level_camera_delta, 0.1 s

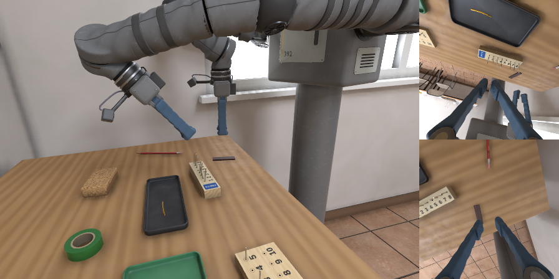R 32 229 756, 0 100 5, -1 -5 100, 30. L -63 168 543, 62 77 17, -37 9 93, 8. Camera 1128, -2 33 94, 100 5 0

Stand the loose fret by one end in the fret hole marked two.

R500500500 L497492499500500500501
